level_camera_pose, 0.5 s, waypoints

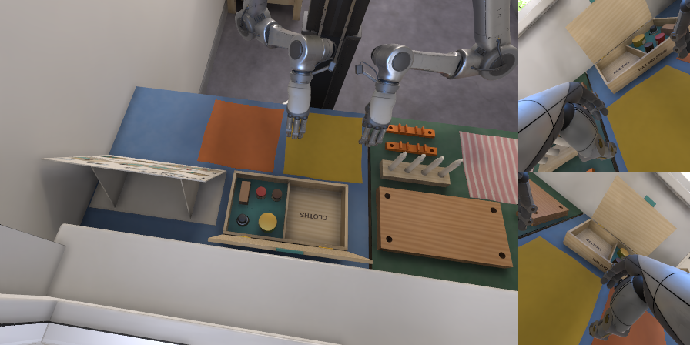R 135 813 549, 0 100 1, -14 1 -99, 72, tips 11 7 134, 25 95 135, 7 95 135, -11 95 132. L 346 812 517, 0 100 0, 15 0 99, 51, tips 13 -17 134, 25 -84 135, 6 -84 135, -11 -85 132. Base. Camera 926, 0 91 42, 100 -1 0
R534703387500600501486501401072t500500500i500500500m500500500r500500500 L586703379500600500515500599051t500500500i500500500m500500500r500500500 B500500500

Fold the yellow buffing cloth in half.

R534716387501600501486501401059t501509500i500495500m500494500r500491500 L586716379500600500515500599051t500501500i500499500
